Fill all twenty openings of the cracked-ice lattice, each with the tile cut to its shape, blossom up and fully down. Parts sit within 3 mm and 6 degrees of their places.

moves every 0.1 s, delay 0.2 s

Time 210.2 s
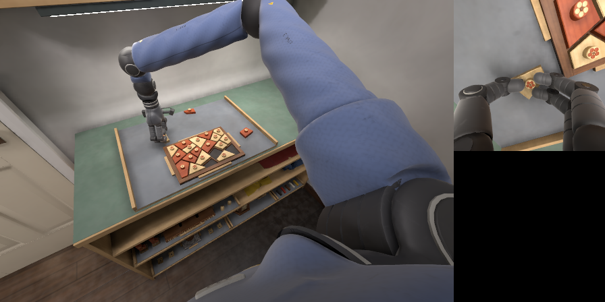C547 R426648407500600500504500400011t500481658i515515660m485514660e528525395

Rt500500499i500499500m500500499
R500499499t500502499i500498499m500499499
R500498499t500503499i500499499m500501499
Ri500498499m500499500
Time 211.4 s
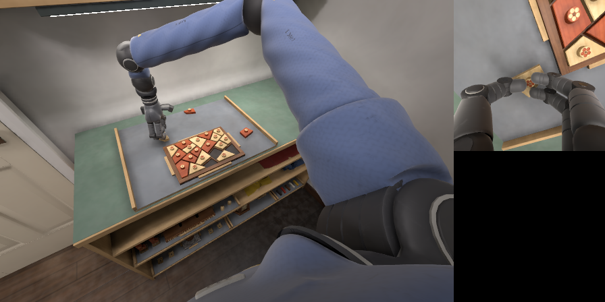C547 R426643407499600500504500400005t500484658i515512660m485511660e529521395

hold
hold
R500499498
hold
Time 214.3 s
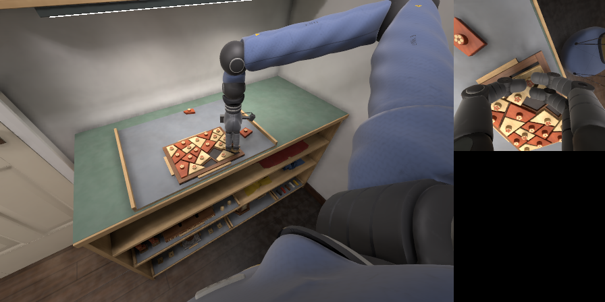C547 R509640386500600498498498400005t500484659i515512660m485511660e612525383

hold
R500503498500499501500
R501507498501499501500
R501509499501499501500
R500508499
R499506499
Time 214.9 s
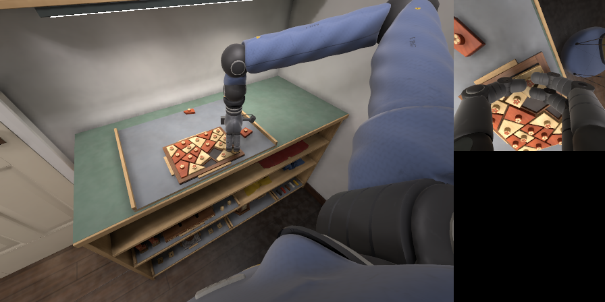C547 R509643386499600499500499400005t500484659i515512660m485511660e613527383

R499504498
hold
R500503499t500503499
Ri500498500m500498500
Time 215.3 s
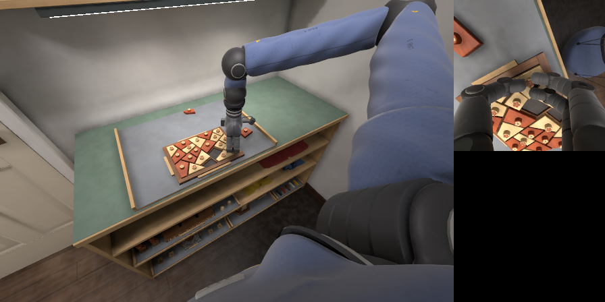C547 R509645387499600499500499400005t500483658i515511659m485510659e613528384

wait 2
R500496498
R500491498
R499488498
R499488498t500502499i500498499m500499500
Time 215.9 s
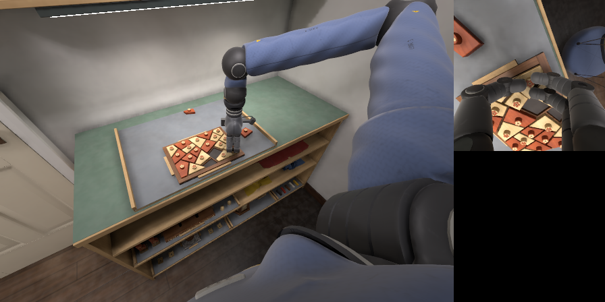C547 R509643386499600499500499400005t500484659i515511660m485510660e614528383

R499492498
Re501498499
hold
hold
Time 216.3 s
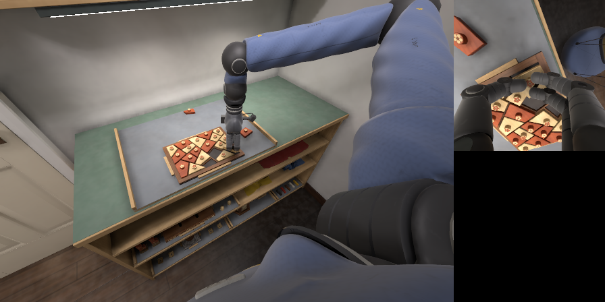C547 R509641386499600499500499400005t500484659i515512660m485510660e614527383

R500498499
hold
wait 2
R499503499501501501500
R499507499502502502500
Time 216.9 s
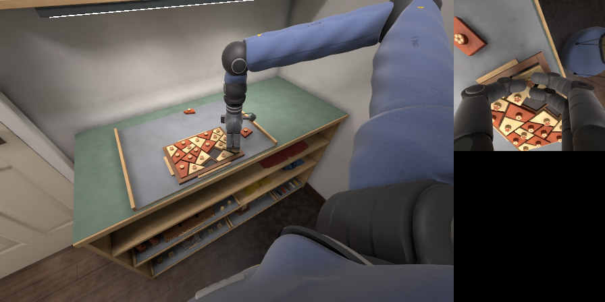C547 R509641386499600499500499400005t500484659i515512660m485510660e614526382

R500509499
R500508499501501501500
R500506499501500501500
R499504498
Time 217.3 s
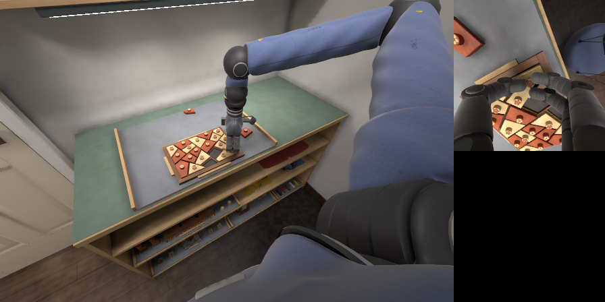C547 R509644387497600501498501400005t500484659i515512660m485510660e615529383

hold
R499502499t500502499m500498499
Rt500503499
hold
hold
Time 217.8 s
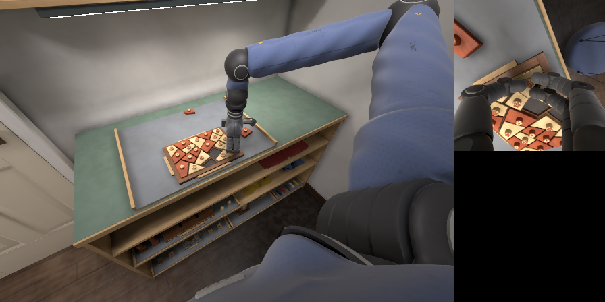C547 R509645387496600501498501400005t500484658i515512660m485510660e615529383

Rt500501500i500499500m500499500
R499501499t500497500i500505500m500505500
Rt500491502i500511501m500512501
Rt500489502i500513500m500514500
Rt500492500i500510500m500511500
Ri500505500
R500497498
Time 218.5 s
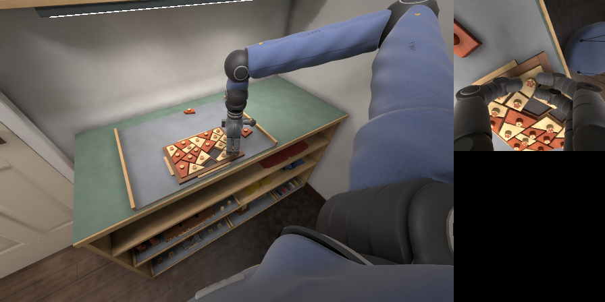C547 R509646387496600501498501400026t500474660i515523660m485523660e615530382

R499496499
R499490499
R500484499500500499500
R500481499500500498500e500489498
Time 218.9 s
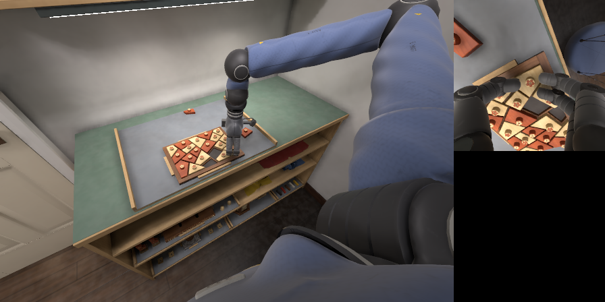C547 R509644387496600501498501400029t500473658i515525660m485525660e615529382

R499483499499500497500
hold
R499496499499500498500
hold
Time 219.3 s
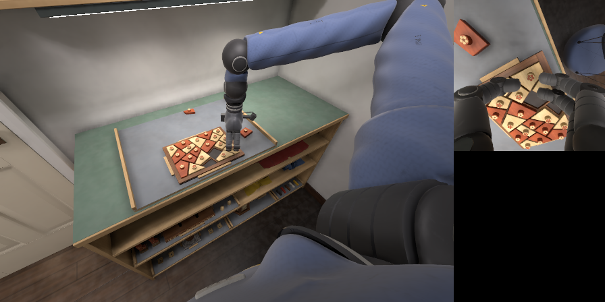C547 R509638387499600501498501400029t500473658i515525660m485525660e614525382

hold
R500499499
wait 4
R503502505
R508505513
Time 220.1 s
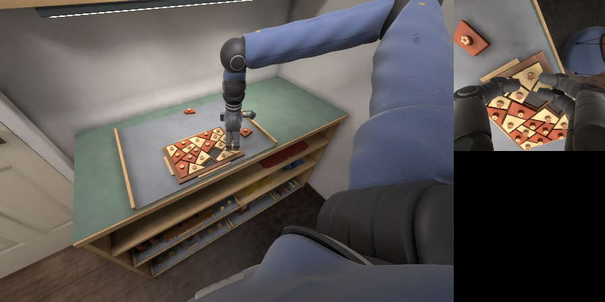C547 R509638387500600500498500400029t500473658i515525660m485525660e613524382

R516505526500501500500
R523502538
R529501548500502500500e521508490
R530501551e516506492
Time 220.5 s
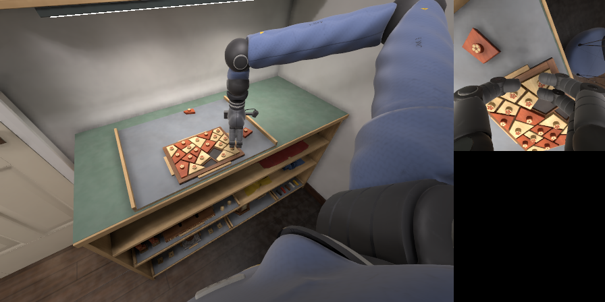C547 R515640398500600500497500400029t500473658i515525660m485525660e618528380

R525503544501501499500e512506495
R518505532e506506498
R510505519
R505501509
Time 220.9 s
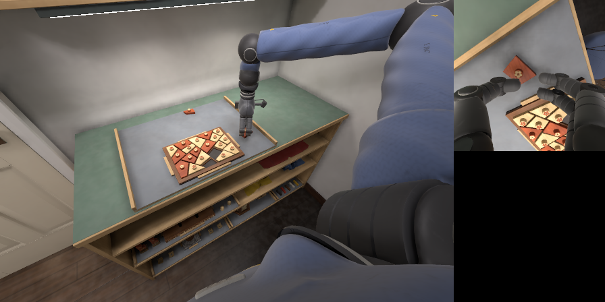C547 R526642416500600499496499400029t500473658i515525660m485525660e623530378

R502499502
hold
R499499499
hold
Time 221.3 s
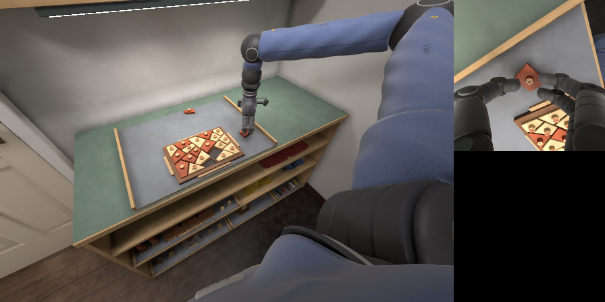C547 R527643419500600500496500400029t500473658i515525660m485525660e623530378

hold
hold
hold
R499504499t500506500i500495500m500495500
R498509500
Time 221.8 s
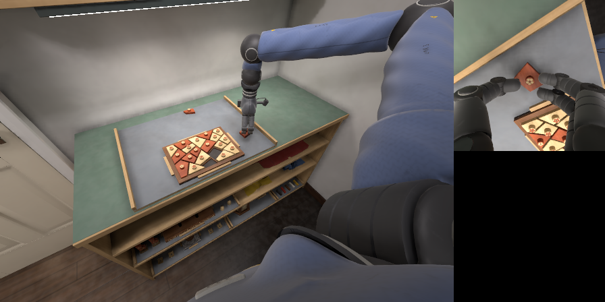C547 R527643419500600500496500400029t500473658i515525660m485525660e623530378

R498511500i500495500
R498508500t500503500i500495500m500495500
R499504499t500502500i500495500m500495500
Rt500502500i500495500
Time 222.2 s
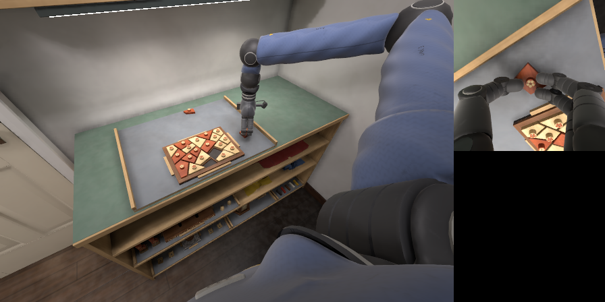C547 R526648419500600500496500400018t500479659i515520660m485520660e622532379

Rt500503500i500495500m500495500
Rt500504500i500495500m500495500
Rt500504500i500495500m500495500
R500498499t500499500i500499500m500495500
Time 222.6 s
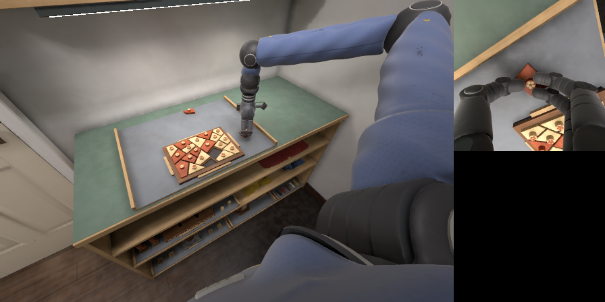C547 R526648419500600500496500400010t500482659i515514660m485514660e622532379

Rt500500499i500499499m500500499
Rt500502498i500498498m500500499
Ri500499499
R500497499t500503499i500498500
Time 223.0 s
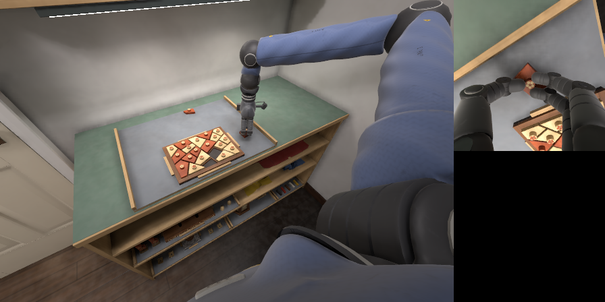C547 R526648419500600500496500400008t500482659i515513660m485512660e622532379

R500495499m500499500
R499493498
R499490498i500498499m500498500
R500487499
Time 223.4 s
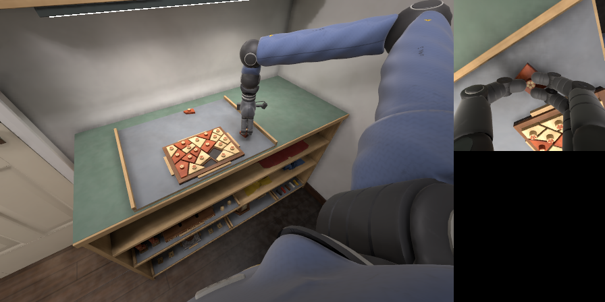C547 R526647419500600500496500400007t500484658i515512661m485513660e622532379

R500485499
R499485499i500498499m500498499e502494498
R499487498
R499491498
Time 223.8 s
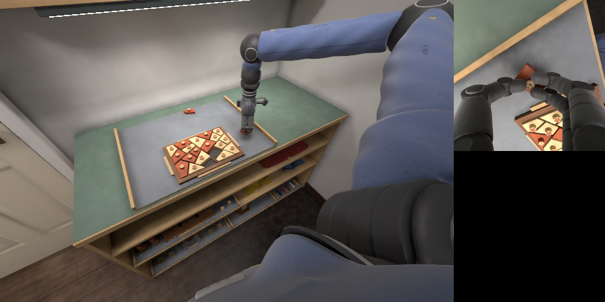C547 R526642419500600500496500400006t500484658i515512660m485512660e623530378

R500495499
hold
R500498499
hold
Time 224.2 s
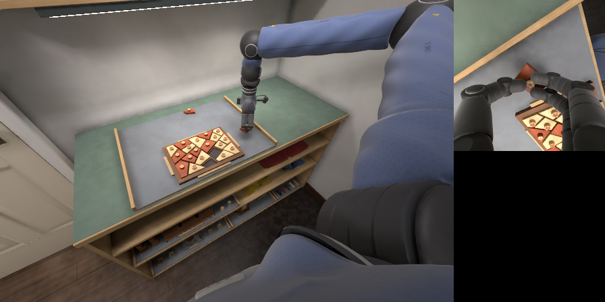C547 R527640419500600500496500400006t500484658i515512660m485512660e623529378

R499497498
R495495494
R490493489
R481492481501498501500
R473493473501497501500e489494505
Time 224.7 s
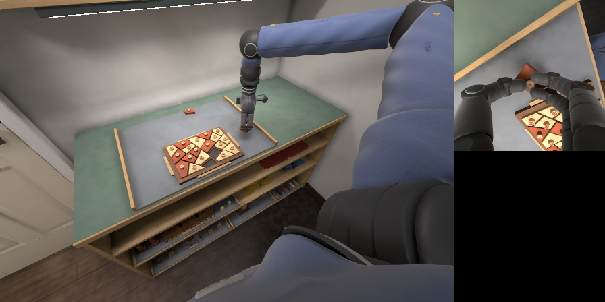C547 R525639417500600500496500400006t500484658i515512660m485512660e622529378

R466495466501496501500e482492508
R461497462502495501500e476494511
R459498460502495501500e474494512
R460498459501495501500t500502499i500498499e472492512
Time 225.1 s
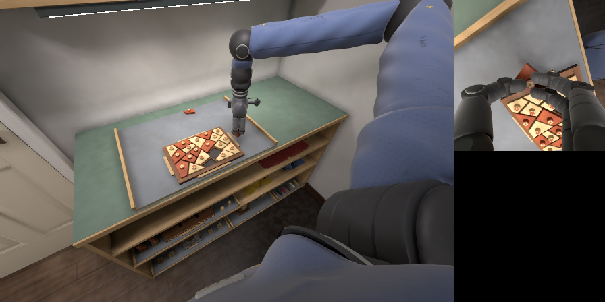C547 R512637405499600503501503400006t500484658i515512660m485512660e614525382

R462499461501495501500m500498499e470493512
R464500463501496501500e469495512
R470503469500497501500e473500511
R478506477500497501500e480502508
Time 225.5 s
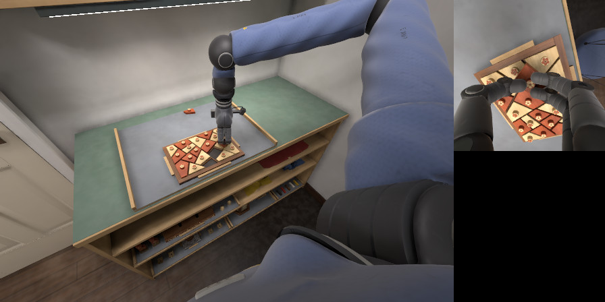C547 R496637389498600505508505400006t500484658i515512660m485512660e600521387

R487508486
R493507493
R497503497
R499500498
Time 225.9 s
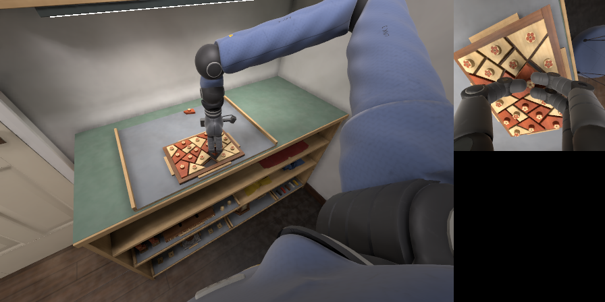C547 R490641383498600505510505401006t500484658i515511660m485512660e593521390

hold
hold
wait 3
R500503499500499500500
R501508498
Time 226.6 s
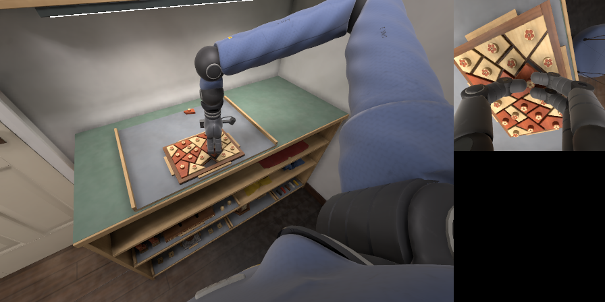C547 R489641382497600505510505401006t500484658i515511660m485512660e593522390

R501509498
R500508499
R500506499
R500504498
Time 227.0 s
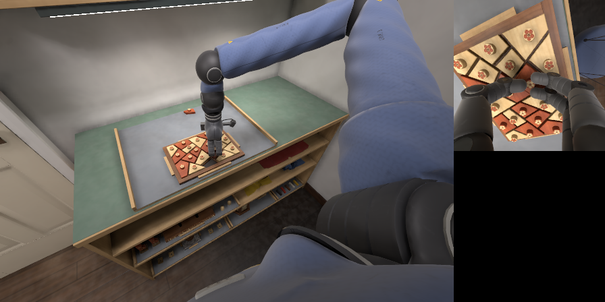C547 R490645382497600505511505401005t500484658i515511660m485512660e593524391

hold
R500501500
Rt500501500
Rm500497499
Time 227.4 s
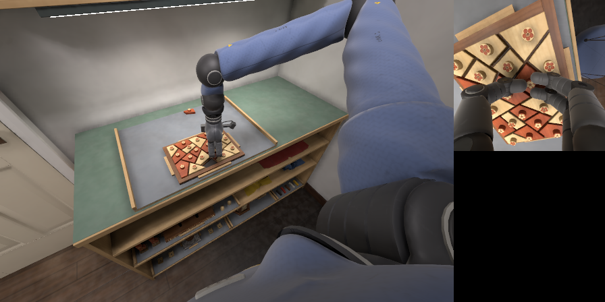C547 R490646382497600505511505401005t500484657i515511660m485513660e593525391

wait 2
R499499499m500499499
Rt500500499i500499500m500499500
Rt500498500i500502500m500502500
Rt500497500i500503500m500503500
Rt500495500i500505500m500505500
Rt500492500i500511500m500510500
R500498498t500492501i500515500m500513500
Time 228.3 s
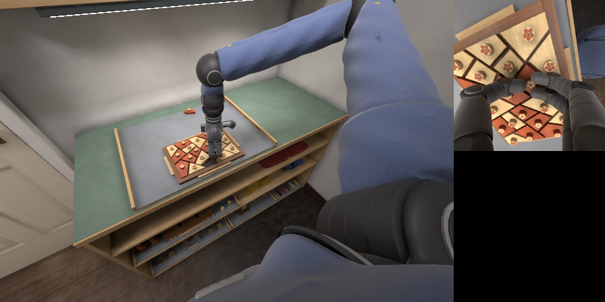C547 R490646382497600505511505401009t500482657i515513660m485514660e593525391

R500496499i500510500m500509500
R500492499i500504500m500504500
R499488499
R497486504
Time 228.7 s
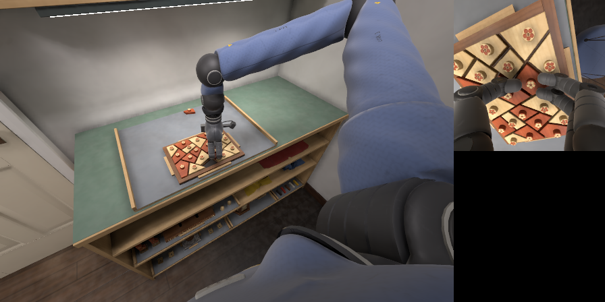C547 R490646382497600505511505401029t500474658i515526660m485525660e593524391

R493488511e498493499
R487492523500499499500e491495502
R482495533e485497504
R477497543499499499500e480500506
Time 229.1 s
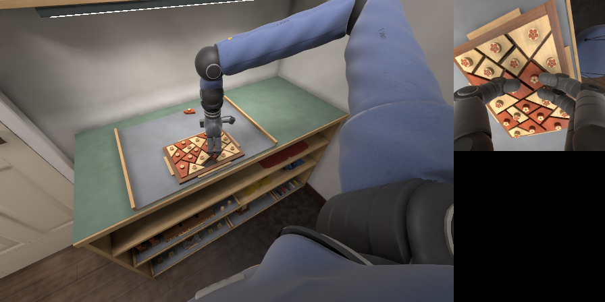C547 R488641386497600505511505401029t500473658i515525660m485526660e591521391

R474497549e476501507
R473498552500499500500e472503508
R473498552e469501507
R473498551501499500500e466502507
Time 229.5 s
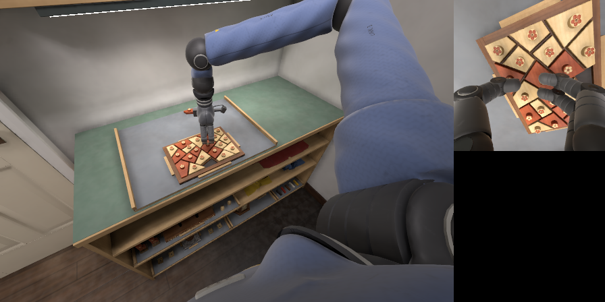C547 R478640405498600503513503401029t500473658i515525660m485525660e580521393

R473497551501499500500e465502506
R473497552501499500500e461503506
R473498552501499500500e458506506
R472498552501499500500e454506505
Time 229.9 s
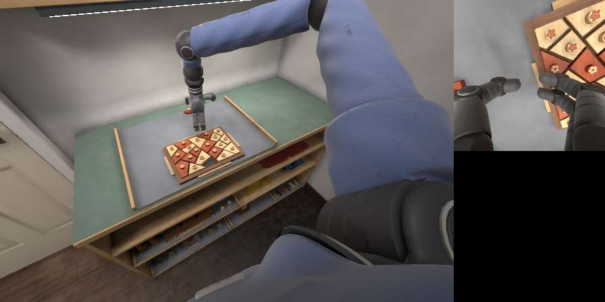C547 R467640426499600501514501401029t500473658i515525660m485525660e565521395

R473498552501499500500
R474499550501499499500
R476501547501499499500
R479503538501499500500
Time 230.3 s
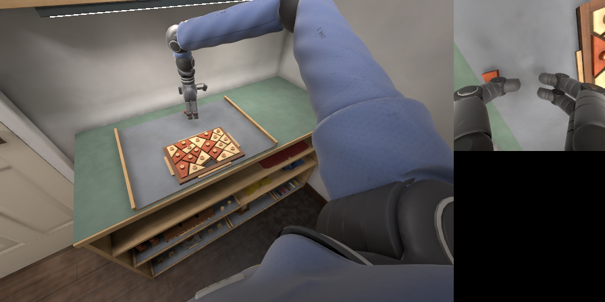C547 R456641448499600500516500401029t500473658i515525660m485525660e545523397

R485504528
R492503516
R496502507
R498499502
